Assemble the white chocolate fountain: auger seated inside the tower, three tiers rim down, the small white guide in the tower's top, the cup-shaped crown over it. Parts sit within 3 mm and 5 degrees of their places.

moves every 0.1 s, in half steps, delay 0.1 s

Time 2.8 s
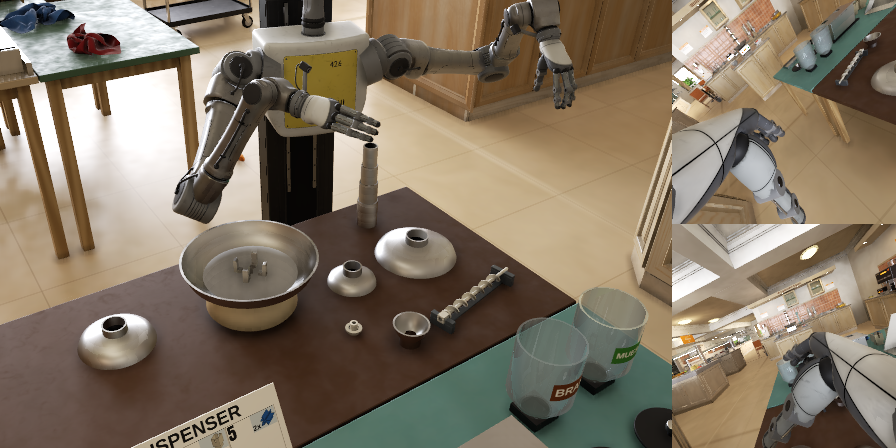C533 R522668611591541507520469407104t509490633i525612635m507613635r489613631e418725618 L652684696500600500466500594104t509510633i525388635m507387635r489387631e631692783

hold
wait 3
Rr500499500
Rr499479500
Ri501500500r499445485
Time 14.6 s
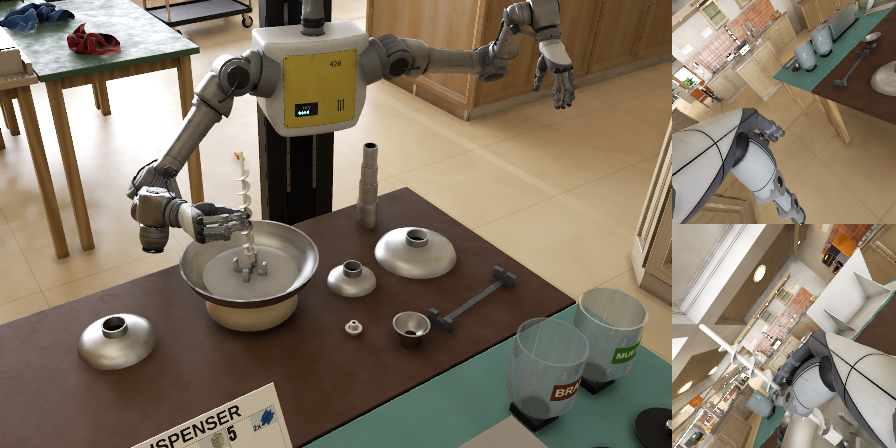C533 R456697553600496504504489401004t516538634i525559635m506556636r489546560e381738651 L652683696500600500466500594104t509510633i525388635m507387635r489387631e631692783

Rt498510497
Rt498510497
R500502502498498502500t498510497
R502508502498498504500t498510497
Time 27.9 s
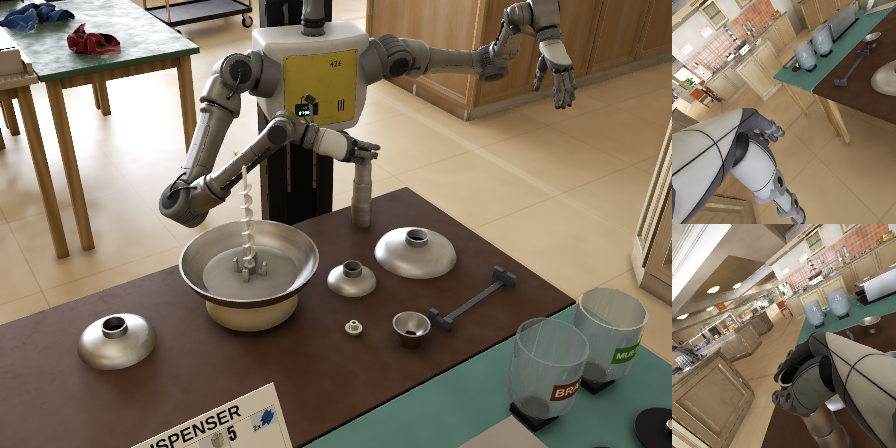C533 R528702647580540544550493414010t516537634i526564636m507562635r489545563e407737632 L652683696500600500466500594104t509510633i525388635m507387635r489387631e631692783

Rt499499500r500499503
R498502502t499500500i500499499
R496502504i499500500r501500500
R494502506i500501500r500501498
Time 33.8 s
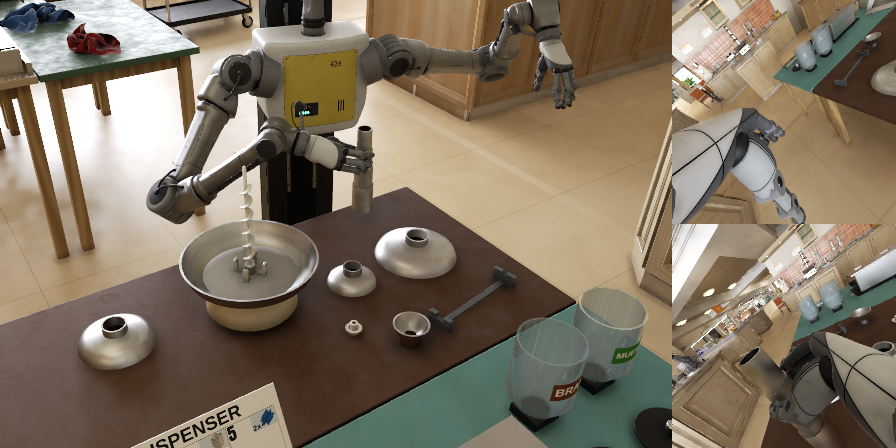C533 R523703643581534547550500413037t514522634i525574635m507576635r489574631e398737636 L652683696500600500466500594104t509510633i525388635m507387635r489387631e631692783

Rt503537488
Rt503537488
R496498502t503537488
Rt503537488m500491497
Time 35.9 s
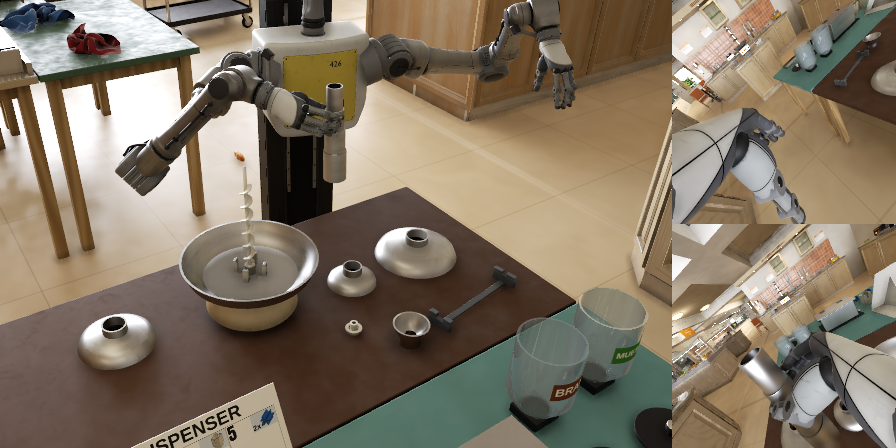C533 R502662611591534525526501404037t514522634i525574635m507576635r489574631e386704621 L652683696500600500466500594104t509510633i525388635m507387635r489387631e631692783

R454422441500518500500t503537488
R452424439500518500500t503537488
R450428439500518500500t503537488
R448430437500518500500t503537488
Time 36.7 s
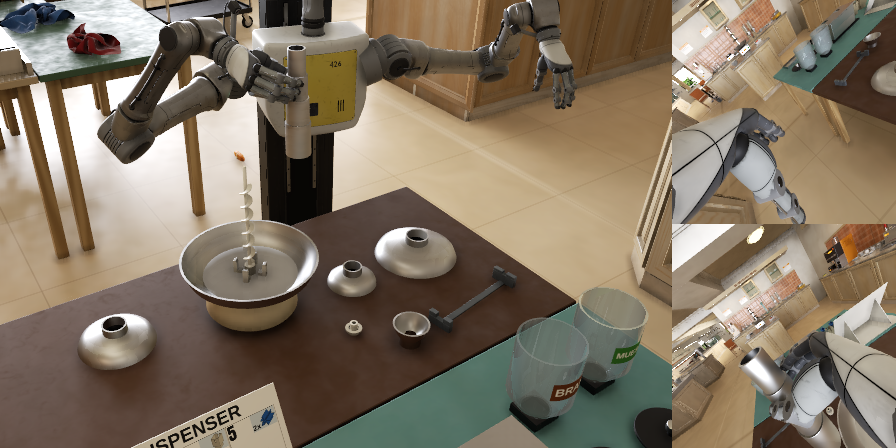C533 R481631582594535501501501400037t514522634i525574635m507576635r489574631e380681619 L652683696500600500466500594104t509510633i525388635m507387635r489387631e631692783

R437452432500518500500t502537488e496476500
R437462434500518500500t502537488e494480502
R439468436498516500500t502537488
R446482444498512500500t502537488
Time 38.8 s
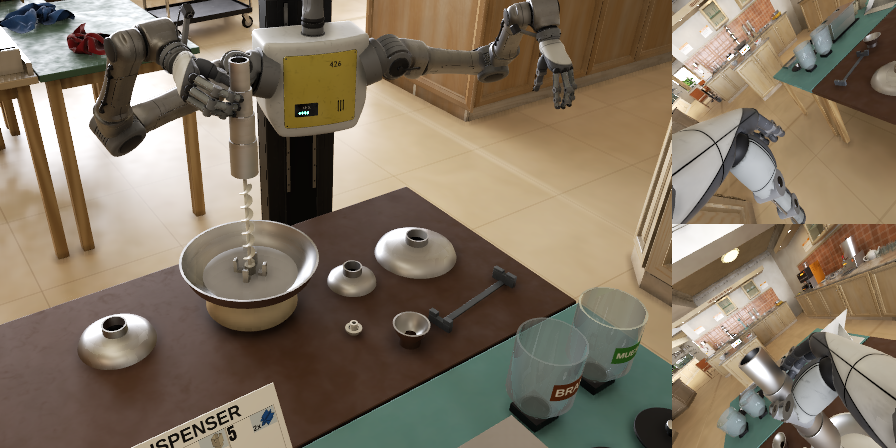C533 R457630554592536484482501402037t514522634i525574635m507576635r489574631e375681623 L652683696500600500466500594104t509510633i525388635m507387635r489387631e631692783

R498560502t502537488
R498570502t502537488
R498578502t502537488
R498588502t502537488
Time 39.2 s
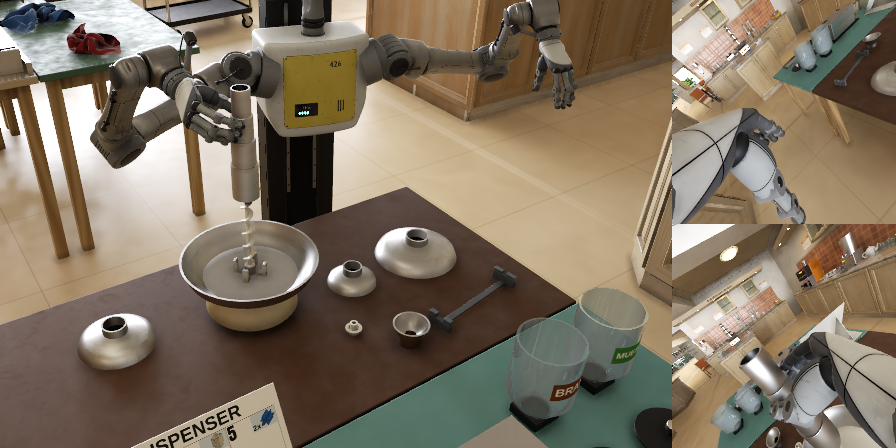C533 R457644554592536484482500402037t514522634i525574635m507576635r489574631e372691627 L652683696500600500466500594104t509510633i525388635m507387635r489387631e631692783

R498594504t502537488e496570530
R498592504t502537488
R500588502t502537488
R500580502t502537488
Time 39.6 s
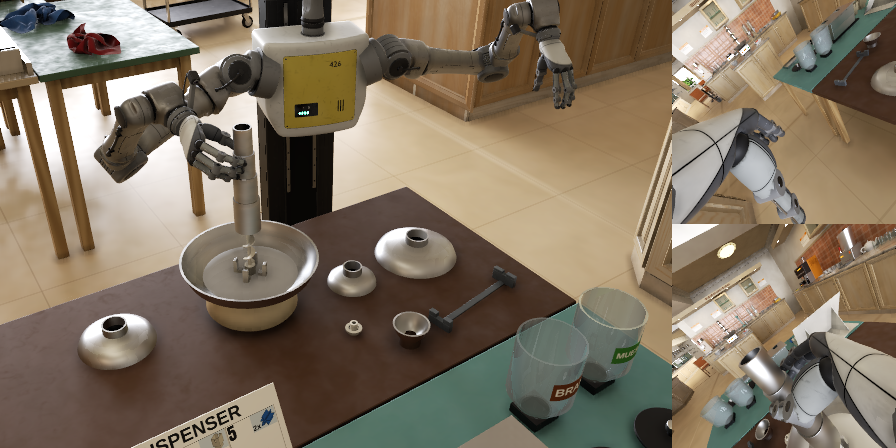C533 R457665554592536484482500402037t514522634i525574635m507576635r489574631e370705634 L652683696500600500466500594104t509510633i525388635m507387635r489387631e631692783

R498570502t502537488
R498558502t502537488
R498546504t502537488
R500536504t502537488e507528514
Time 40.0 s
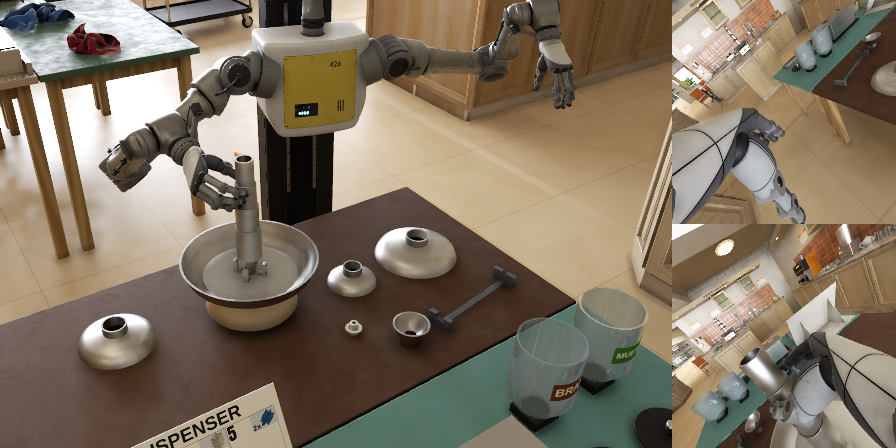C533 R457681554592536484482501402037t514522634i525574635m507576635r489574631e370715641 L652683696500600500466500594104t509510633i525388635m507387635r489387631e631692783

R500528502t502537488
R498520502t502537488
R498516502t502537488
R498510502t502537488
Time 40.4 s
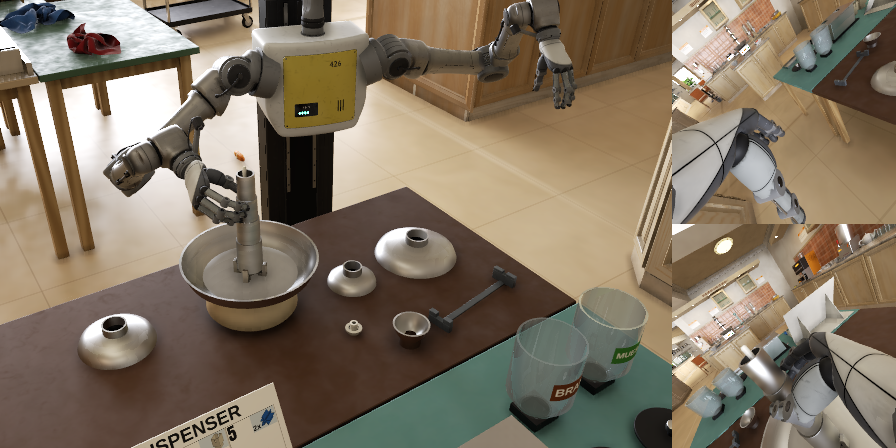C533 R457688554592537484483501402037t514522634i525574635m507576635r489574631e370720644 L652683696500600500466500594104t509510633i525388635m507387635r489387631e631692783

R498506502t502537488
Rt502537488
Rt502537488
Rt502537488
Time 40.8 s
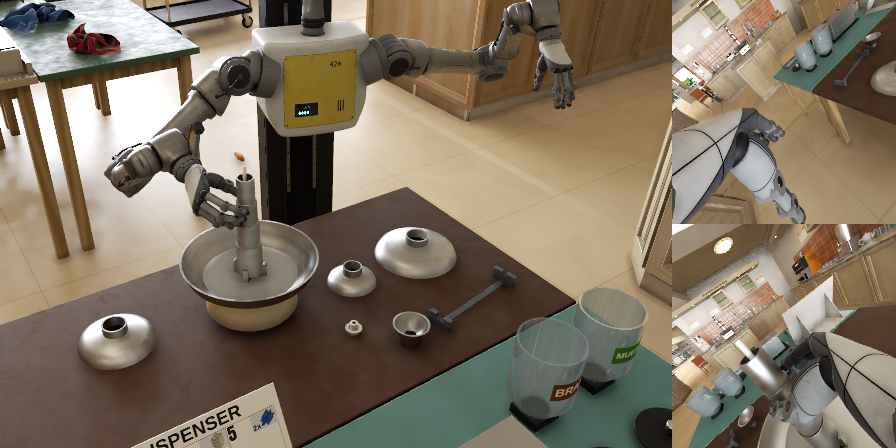C533 R457690554592536484483501402037t514522634i525575635m507576635r489574631e371721645 L652683696500600500466500594104t509510633i525388635m507387635r489387631e631692783

Rt502537488
R500500502t501529492i498485496m499494498r500496499
R500502502t500510498i499495499m500498499r500499500
Rt500499500i500501500m501500500r500501500
Rm500501500
Rt500499500r500501500
Ri500501500m500501500r500501500
Rt500498500i500502500m500503500r500503500
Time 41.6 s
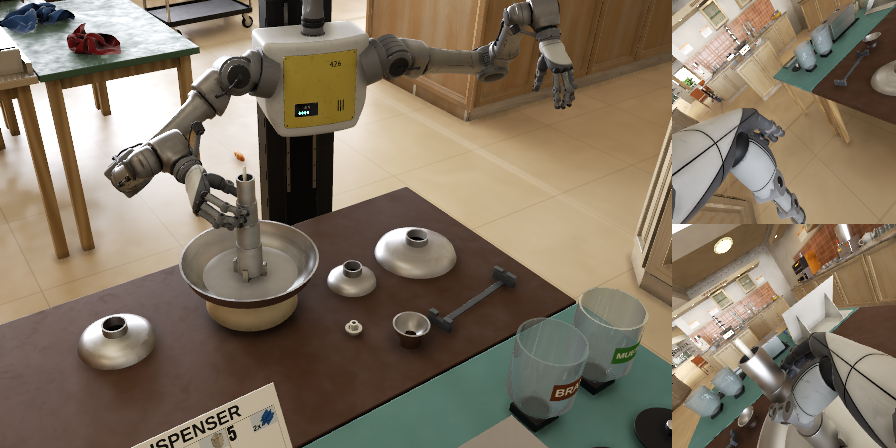C533 R457691554592537484483501402042t513519634i525577636m507578635r489576632e371721645 L652683696500600500466500594104t509510633i525388635m507387635r489387631e631692783

R490494505t499495500i500507500m500507500r500508500
R480488505t499493500i500510500m500509500r500511500
R463480509t499493500i500511500m500510500r500512500
R447472512t499492500i499511500m500510500r500511500
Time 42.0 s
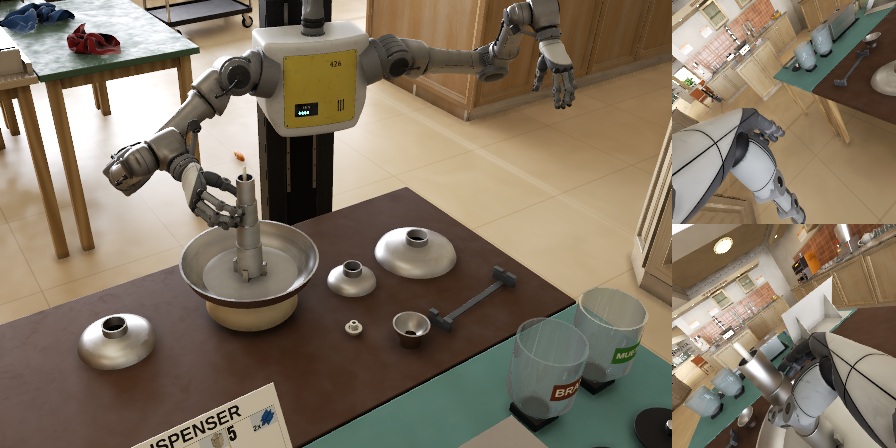C533 R454689555592537484483501402056t513514634i525585636m507586635r489585632e370721645 L652683696500600500466500594104t509510633i525388635m507387635r489387631e631692783

R441466516t499491500i499510500m499511500r500511500
R444458524t498490500i500510500m499510500r500511500
R459448539500500504500e469470518
R480440558503502508500e467456514
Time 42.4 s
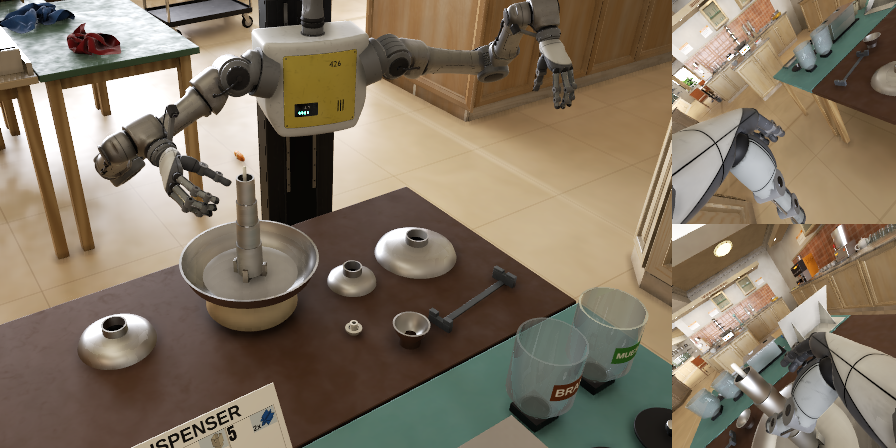C533 R442681559592537484482501402080t511503634i525599636m506599635r489600632e363716650 L652683696500600500466500594104t509510633i525388635m507387635r489387631e631692783

R507436572503502510500
R527438578503502514500
R546444581505502516500t500501500
R556450582505502516500
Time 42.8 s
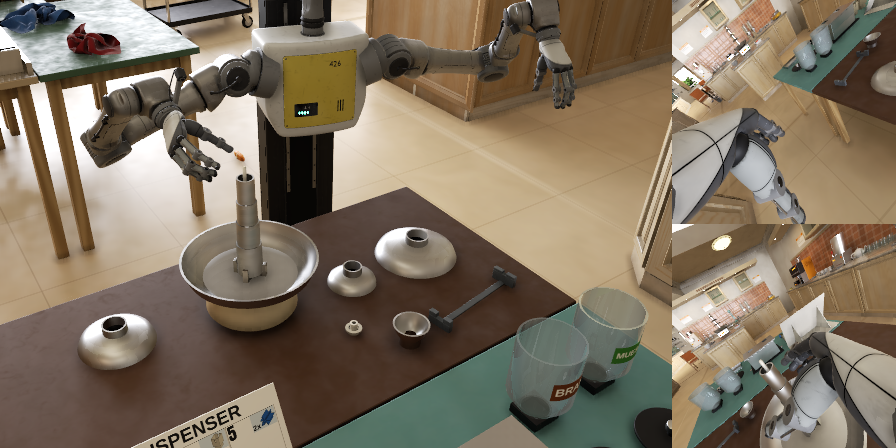C533 R444669574588545482480501402084t510501634i525600636m506601635r489602632e356704653 L652683696500600500466500594104t509510633i525388635m507387635r489387631e631692783

R566460580505502516500
R573466577505502516500
R579478573503502516500e513388461
R583486570503502514500e527390454
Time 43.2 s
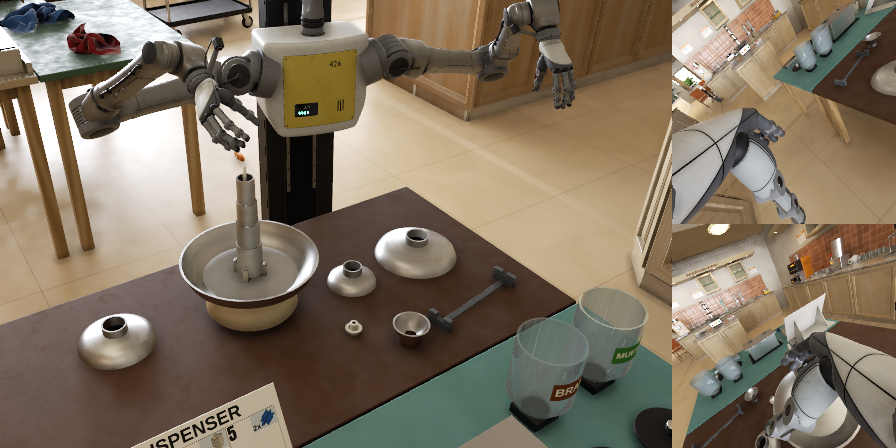C533 R459661591581556482477502403083t511501634i525600636m506601635r489602632e353682648 L652683696500600500466500594104t509510633i525388635m507387635r489387631e631692783

R580496563503502512500e549422432
R580504555503502510500e576458407
R586514550503502508500e603476389
R590524548503502508500e622486385
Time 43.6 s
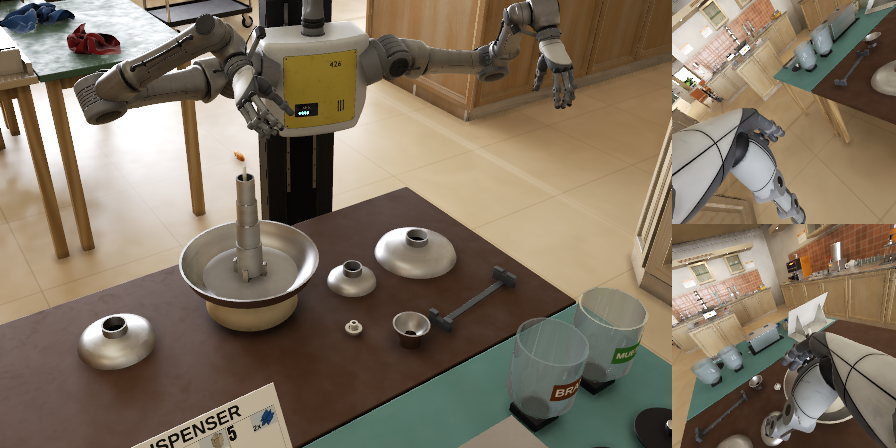C533 R477662604576562480474502404083t511501634i525600636m506601635r489602632e364665633 L652683696500600500466500594104t509510633i525388635m507387635r489387631e631692783

R591534544501502508500
R591540538501502508500e636486412
R588548532e624468441
R584554526500502504500e607454459
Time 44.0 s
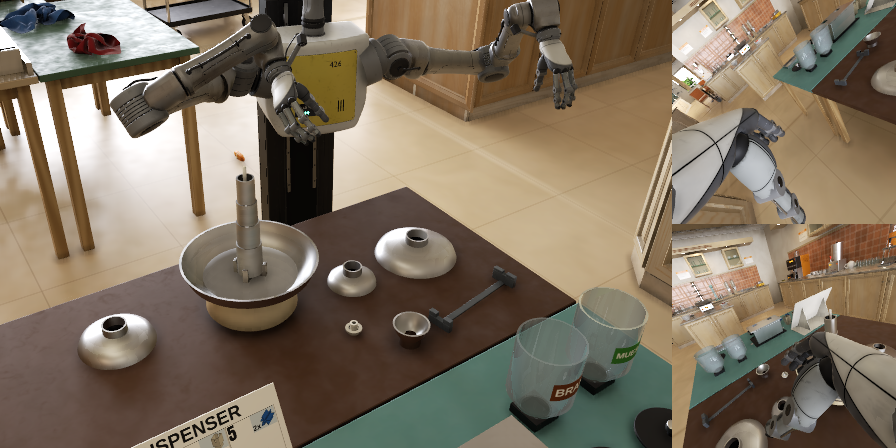C533 R497670612572567479472501404083t511501634i525600636m506601635r489602632e392662611 L652683696500600500466500594104t509510633i525388635m507387635r489387631e631692783

R580560521e600458469
R577566515500502502500e599466475
R573572507500502500500e597486481
R570574503500502498500e591504484
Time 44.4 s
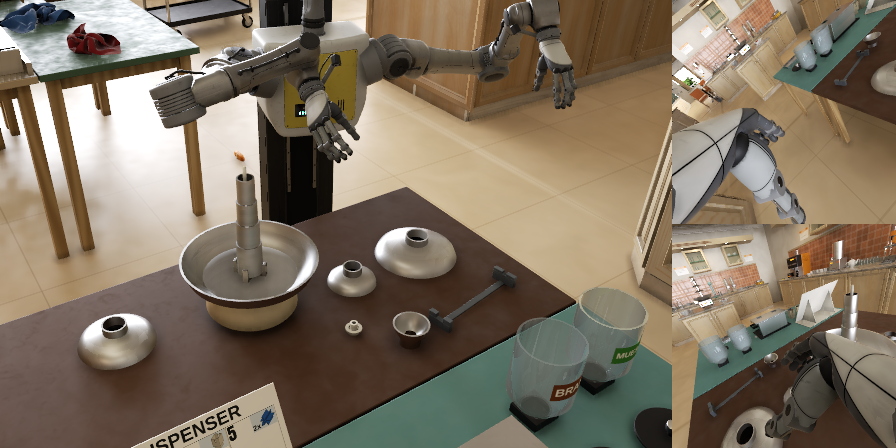C533 R515685616570568478470500405083t511501634i525600636m506601635r489602632e416653604 L652683696500600500466500594104t509510633i525388635m507387635r489387631e631692783

R566578499500504496500e587518486
R564580496e584524492
R562584492498502496500e574544493
R557586490498502494500e564564496
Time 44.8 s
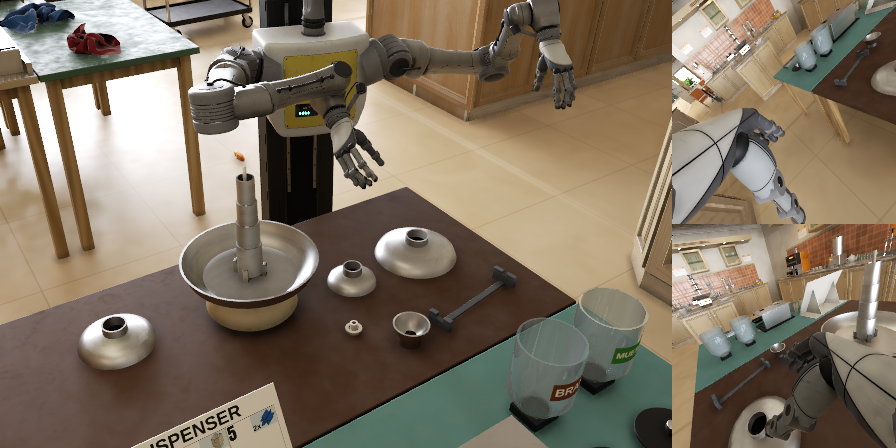C533 R531702615571566476468500405083t511501634i525600636m506601635r489602632e436655601 L652683696500600500466500594104t509510633i525388635m507387635r489387631e631692783

R555590486500504494500
R553588484500504494500e550562503 Le502500496
R547582483e550534505
R541574483500500496500e538532505
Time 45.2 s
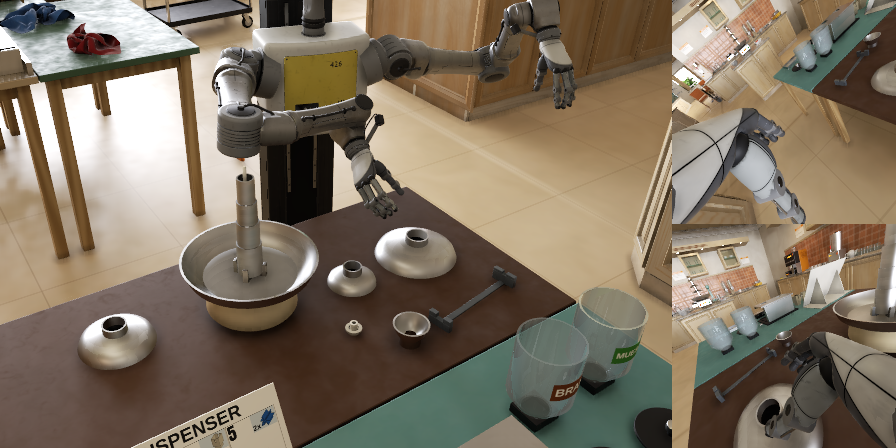C533 R544721612573563473466499406083t511501634i525600636m506601635r489602632e449668601 L652683696500600500466500594104t509510633i525388635m507387635r489387631e631692783

R531556486
R517540491
R508524493
R502510498
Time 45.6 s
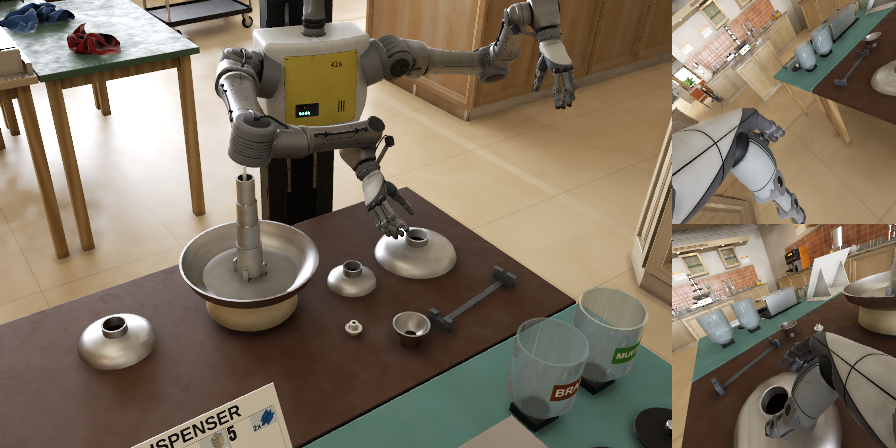C533 R550733610574562473466500406083t511501634i525600636m506601635r489602632e456674602 L652683696500600500466500594104t509510633i525388635m507387635r489387631e631692783

R500502500
hold
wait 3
Ri499501500
Rt500498500i498503500m500488498r499495500
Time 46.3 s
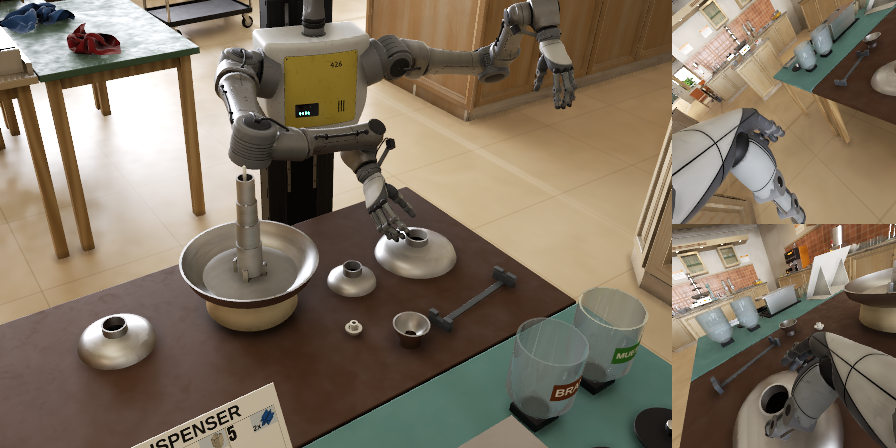C533 R551733609574562473466500406083t511501634i525600636m506601635r489602632e456676602 L652683696500600500466500594104t509510633i525388635m507387635r489387631e631692783

Rt499494500i495507500m499466486r498476493
Rt498491499i493509499m500451461r499447469
Rt499491499i494508499m501462455r501450450
Ri496504499m501482466r501472451
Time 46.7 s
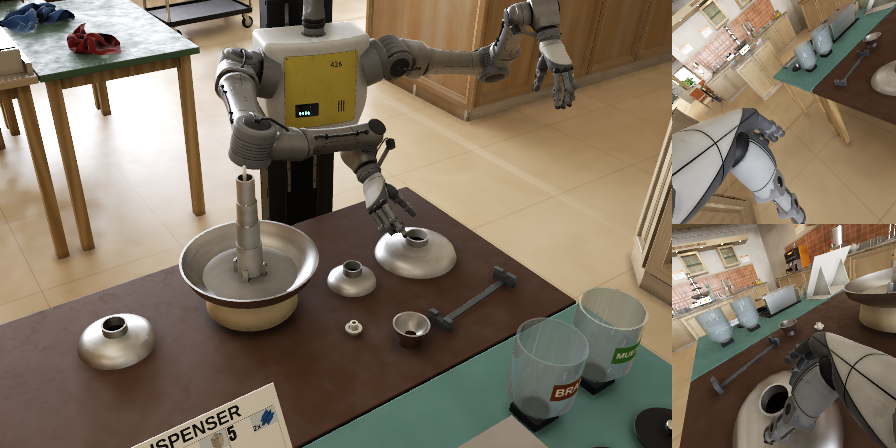C533 R551733609574562473466500406072t509494634i519610635m505556608r488558612e456676602 L652683696500600500466500594104t509510633i525388635m507387635r489387631e631692783

Rm501496486
Rm500499493
Rm500500495r501500496
R502502500t501505501i500497501
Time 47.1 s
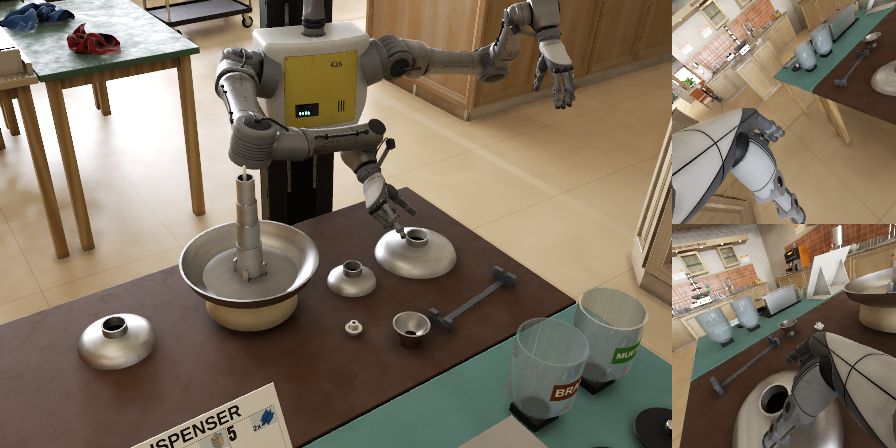C533 R551733609574562473466500406073t509490633i516612634m507547583r489543573e456676602 L652683696500600500466500594104t509510633i525388635m507387635r489387631e631692783

R508514497t501509501i500494501r500500499
R514526495t502511501i500491501
R516534493t502510500i500490500
R516532493500502498500t502510500i500490500e524508506
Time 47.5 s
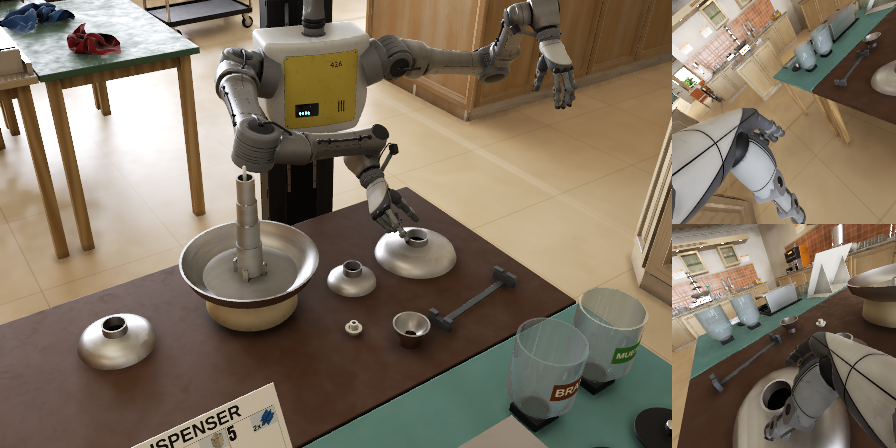C533 R553738608574562473466500406059t510500634i516603636m506547580r489543571e458678603 L652683696500600500466500594104t509510633i525388635m507387635r489387631e631692783

R514524495t502509500i500490500e528492506
R508516497t502510500i500490500e520492505
R502508500t502510500i500490500
Rt502509500i500489500
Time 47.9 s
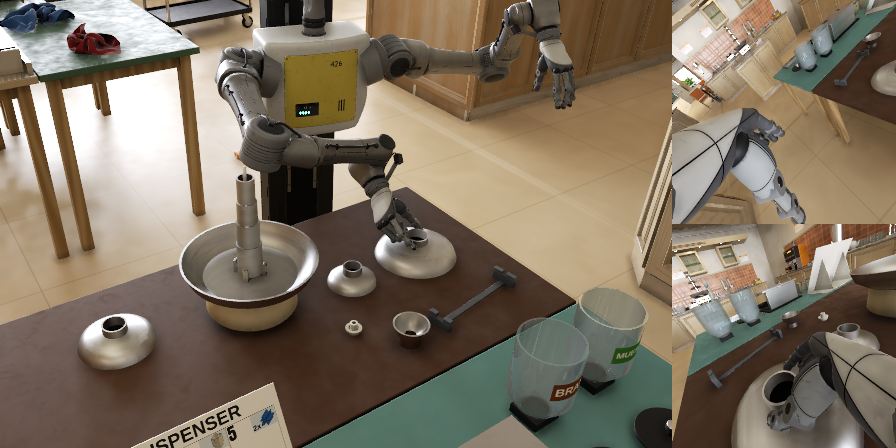C533 R556743607574561473465500406040t512512634i516590636m506547580r489543571e463678604 L652683696500600500466500594104t509510633i525388635m507387635r489387631e631692783

Rt500499500i500499500
Rt500507499i501493499m500500498r500500498
Rt501518497i502483497m500500496r500500497
Rt502527495i503474495r500500497
Rt501526495i502475495m500500497r500500497
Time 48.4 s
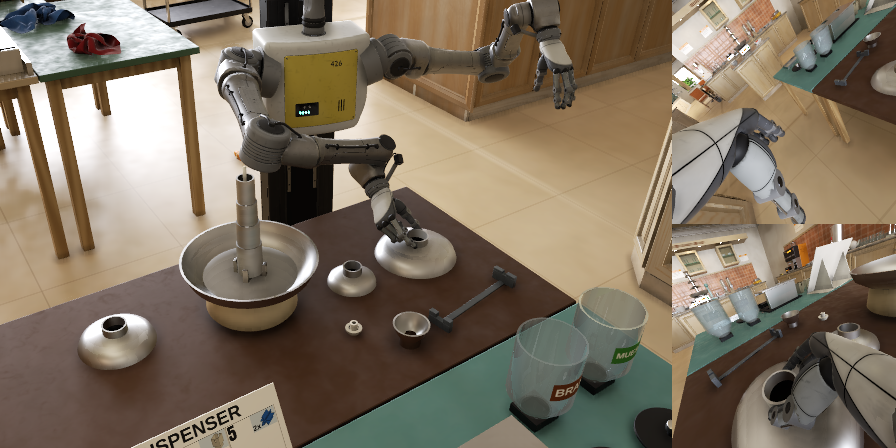C533 R556743607574561473465500406033t513516634i517584635m506547577r489543569e463678604 L652683696500600500466500594104t509510633i525388635m507387635r489387631e631692783

R498494500t502529494i502471493m501500497r500500497
R498488502t502529493m501500497r500500497
R498478502t502530493m500500497r500501497
R498462502t502529493m500500497r500501497
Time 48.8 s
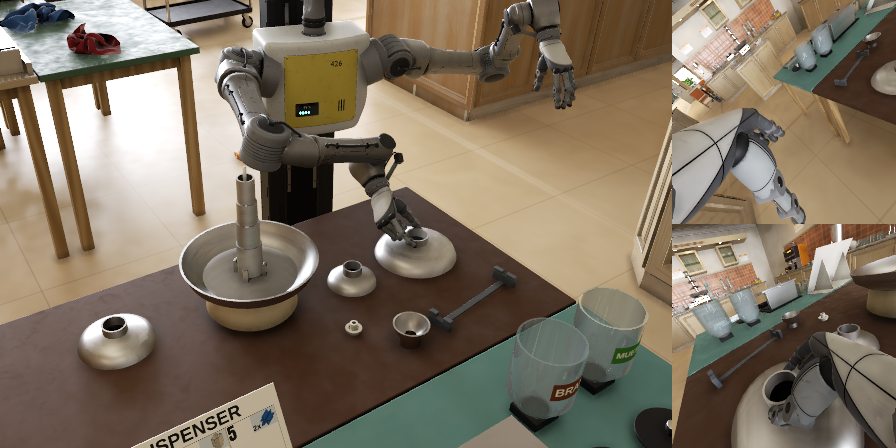C533 R556742607574561473465500406032t513517634i515584635m507547573r489543565e463678604 L652683696500600500466500594104t509510633i525388635m507387635r489387631e631692783

R498450500t502529494m500500497r500501497
R496448502t502529494m500500497r500501497
R498452502t502529493m500501497
R498468500t502529493r500501498
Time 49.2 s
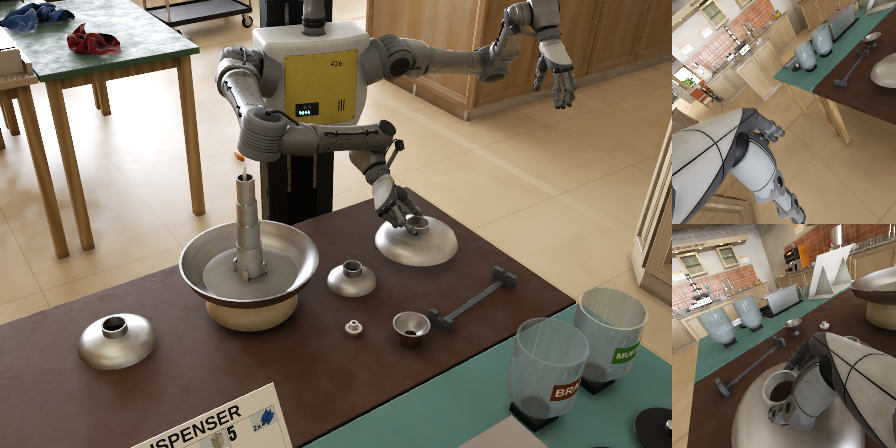C533 R556732607574561473465500406033t513517634i515584635m507547570r489545562e462672603 L652683696500600500466500594104t509510633i525388635m507387635r489387631e631692783

R498482500t501529493r500502499
Rt501529493m500501499
Rt501529493
Rt501529493
Rt501529494
R496496500t501529494
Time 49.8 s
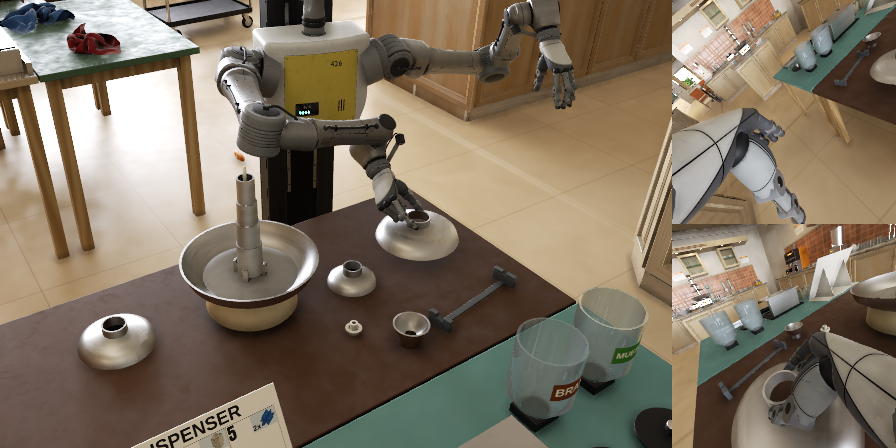C533 R556729607574561473465500406033t513517634i515584635m507549567r489547560e461669603 L652683696500600500466500594104t509510633i525388635m507387635r489387631e631692783

R490490497t501529493
R481482493t501529493i505471493
R469468486t500529493
R459450483t500529493
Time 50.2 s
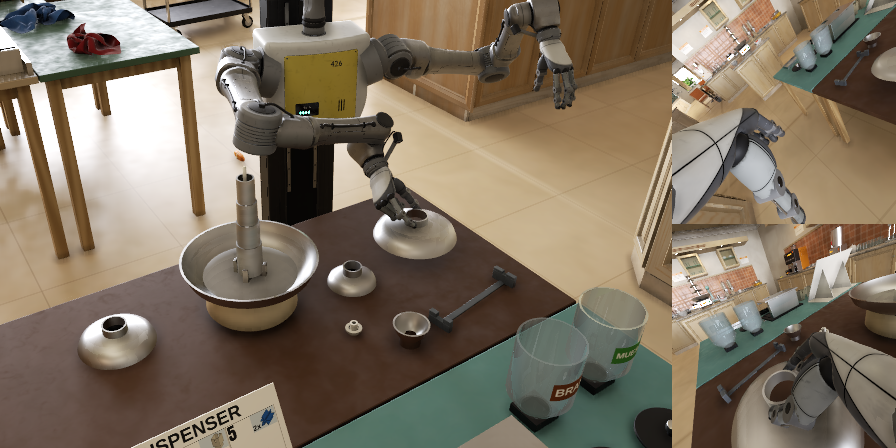C533 R554727606574561473465500406033t513517634i517584635m507549567r489547560e459667603 L652683696500600500466500594104t509510633i525388635m507387635r489387631e631692783

R452432479t500529494
R450416477t500529494i502471493
R450406477t500529494
R450400477t500529494
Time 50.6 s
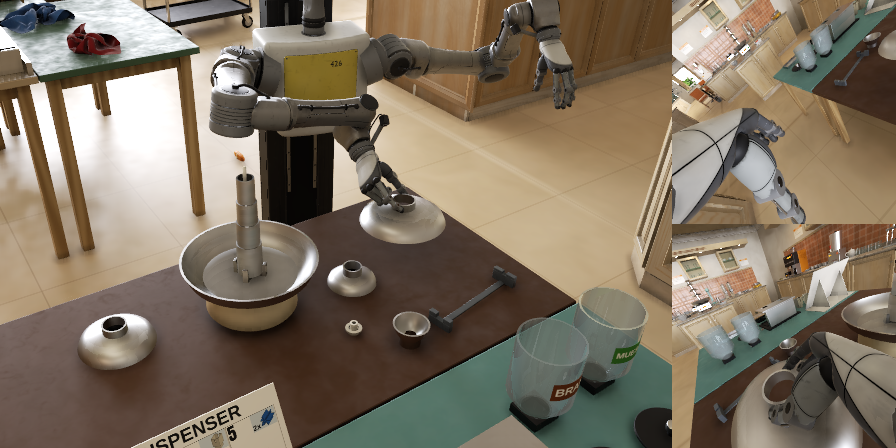C533 R544711601574561473465500406033t513517634i518584635m507549567r489547560e446657601 L652683696500600500466500594104t509510633i525388635m507387635r489387631e631692783

R448398476t500529493
R446402476t500529493
R444404474t501529493
R442406472498500500500t501529493
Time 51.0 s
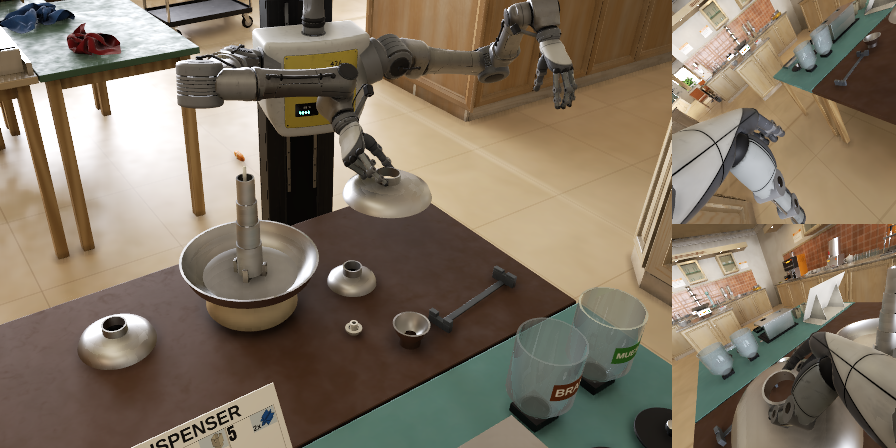C533 R533690595574561473465500406033t513517634i517584635m507549567r489547560e429642604 L652683696500600500466500594104t509510633i525388635m507387635r489387631e631692783

R438410470t501529493e414452536
R434414466t501529494
R427418465t501529494
R423422463t501529494
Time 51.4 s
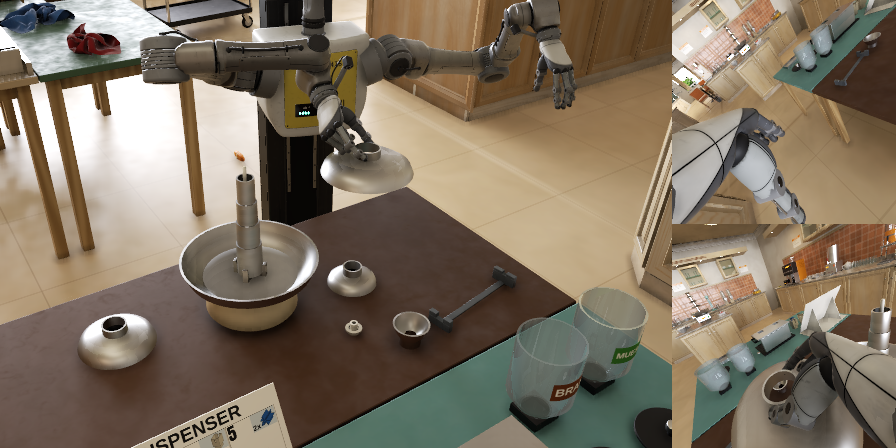C533 R519671588574561472465499406033t513517634i517584635m507549567r489547560e410632612 L652683696500600500466500594104t509510633i525388635m507387635r489387631e631692783

R421426461t501529493
R419430457t501529493
R415436458t501529493
R413444456t501529493
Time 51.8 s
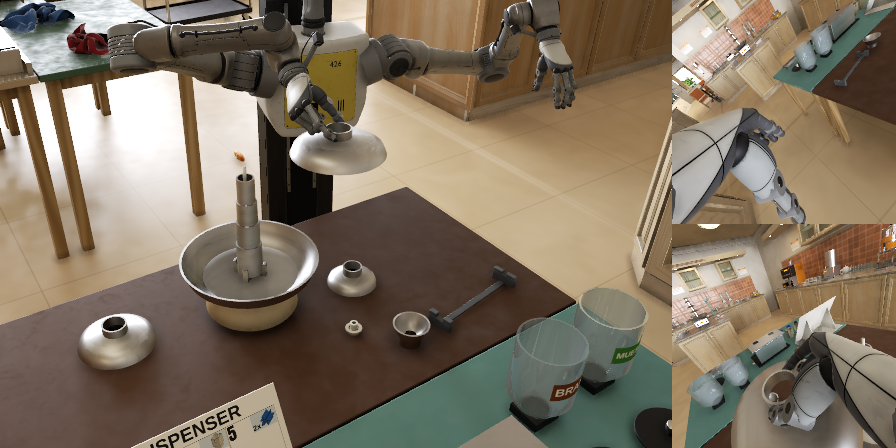C533 R502656579574561472465499406033t513517634i517584635m507549567r489547560e390630622 L652683696500600500466500594104t509510633i525388635m507387635r489387631e631692783

R409448454t501529494e435504551
R407454452t501529494e441506550
R405460452498500500500t501529494e447512546
R404470450t501529493e453516541
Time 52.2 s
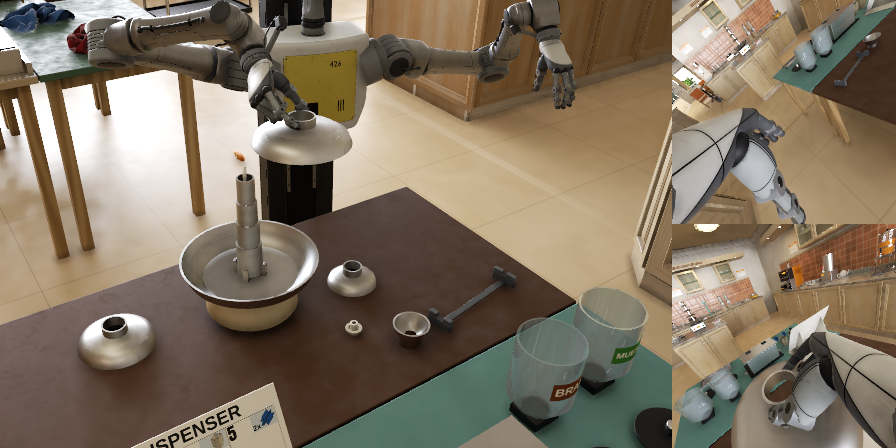C533 R483645568574561472466499406033t513517634i517584635m507549567r489547560e375631633 L652683696500600500466500594104t509510633i525388635m507387635r489387631e631692783

R404480450t501529493e459516539
R411494454t501530493e464516535
R425508463t501529494
R444520474t501529494
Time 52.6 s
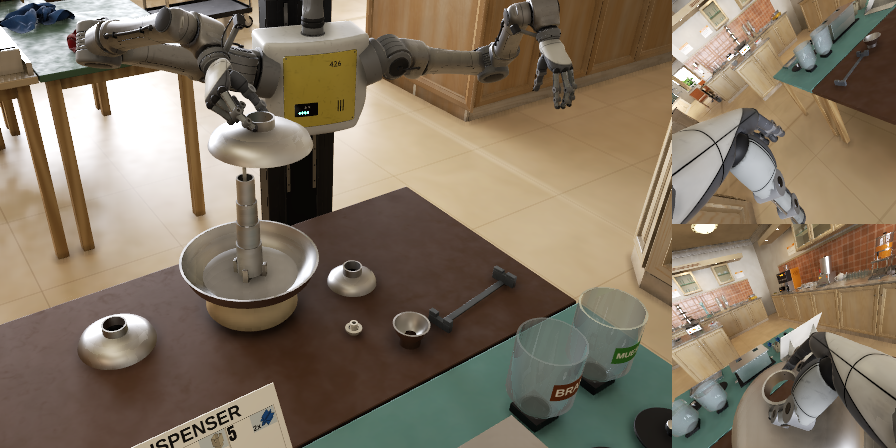C533 R463642558574562472466499406033t513517634i517584635m507549567r489547560e366635642 L652683696500600500466500594104t509510633i525388635m507387635r489387631e631692783

R467526484t501529493
R486522495t501529493
R494514500t501529493
R498504502t501529494
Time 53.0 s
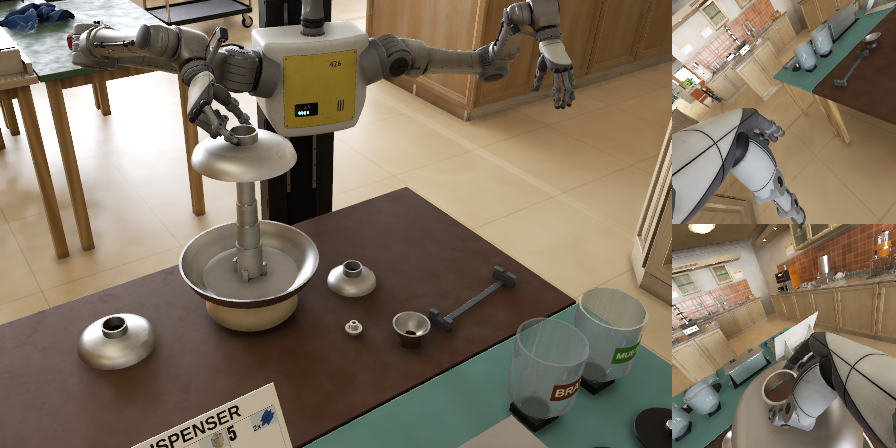C533 R457648554574561472466499406033t513517634i517584635m507549567r489547560e362637645 L652683696500600500466500594104t509510633i525388635m507387635r489387631e631692783

Rt501529494
Rt501529494
Rt501529493
Rt501530493
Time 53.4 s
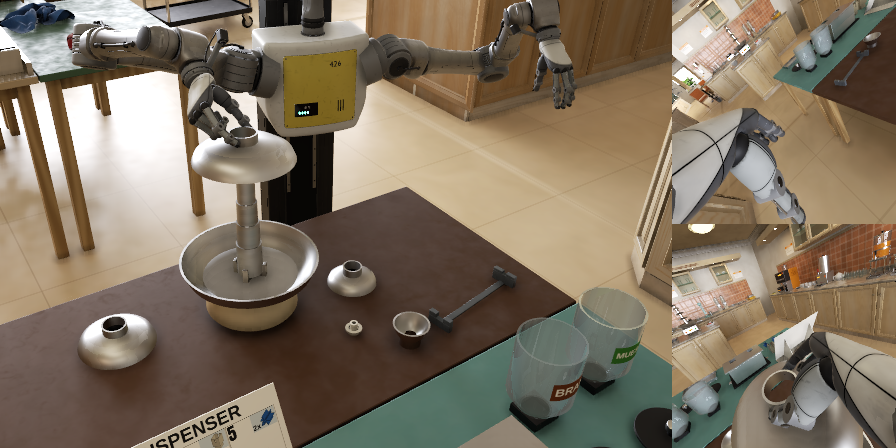C533 R457648554574561472465499406033t513517634i517584635m507549567r489547560e362637645 L652683696500600500466500594104t509510633i525388635m507387635r489387631e631692783

R498502504t501530493
R496510504504500502500t501529494
R496524504506500502500t501529494
R498542502t501529493
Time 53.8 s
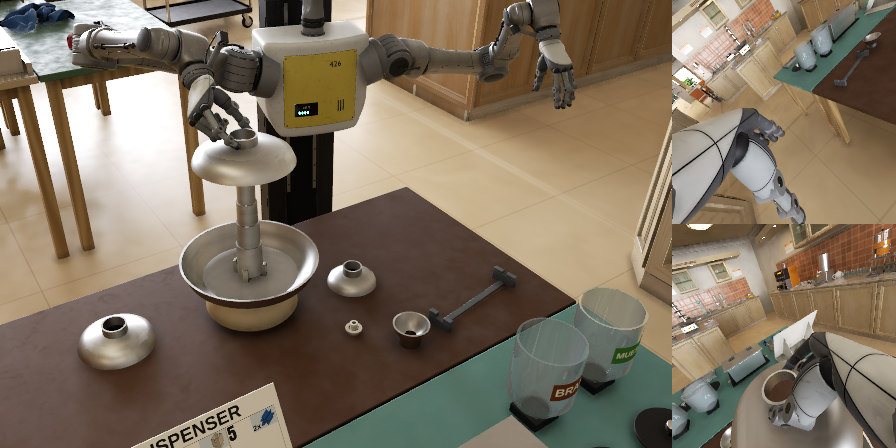C533 R457650555573562473465500406033t513517634i517584635m507549567r489547560e362637645 L652683696500600500466500594104t509510633i525388635m507387635r489387631e631692783

R498560502t501529493
R498576502t502529493
R498584502t502529494
R498586502t502529494
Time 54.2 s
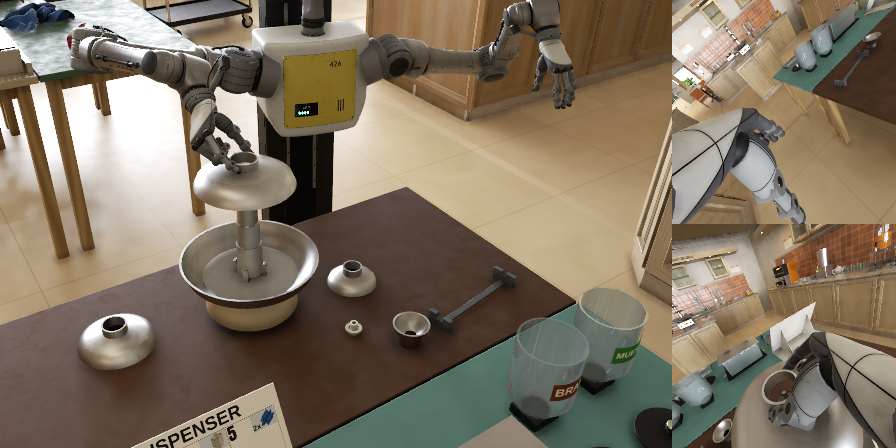C533 R457665554573563474465501406033t513517634i517584635m507549567r489547560e361640645 L652683696500600500466500594104t509510633i525388635m507387635r489387631e631692783

R498582502t502529494
R498576504t502529493
R498568502504500500500t502529493
R496554498512500495500t502529493e507506487
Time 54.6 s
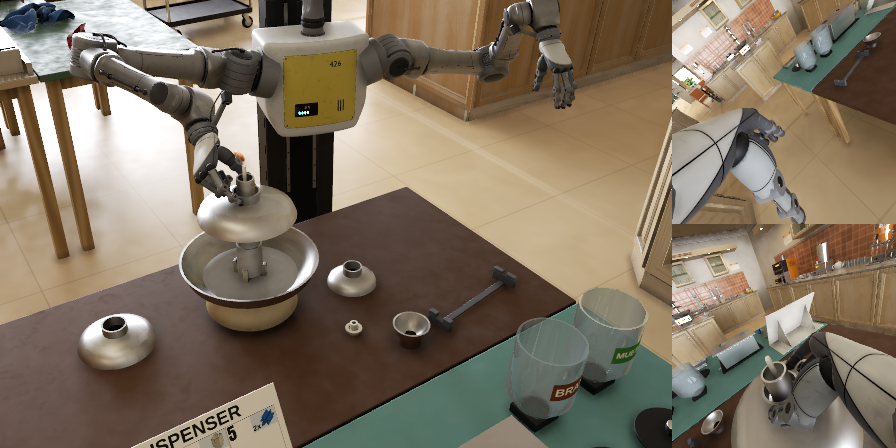C533 R457683555573563474466501406033t513517634i517584635m507549567r489547560e360643644 L652683696500600500466500594104t509510633i525388635m507387635r489387631e631692783

R496542496518500493500t502529494
R496522494518500493500t502529494
R496510494516500495500t502529494
R496508498t502530493i502472493
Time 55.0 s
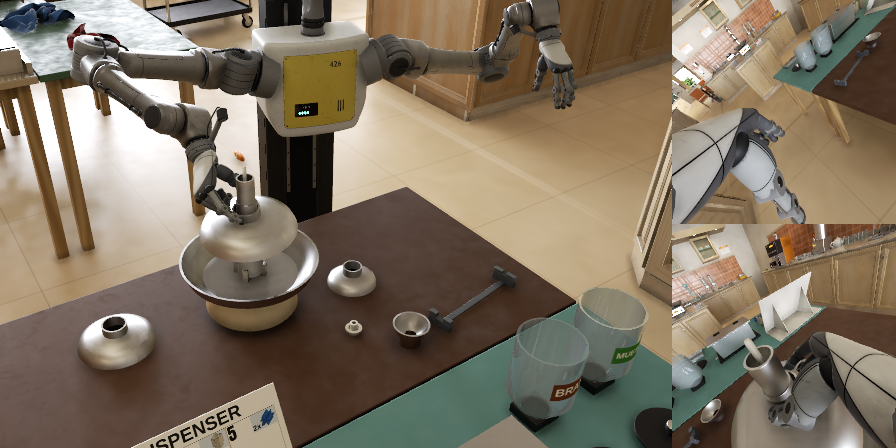C533 R457691553576562482466514407033t513517634i517583635m507549567r489547560e361645642 L652683696500600500466500594104t509510633i525388635m507387635r489387631e631692783

R496510502t502530493
R498510502t502530493
R498508502t502530493
R498508502498500500500t502530493
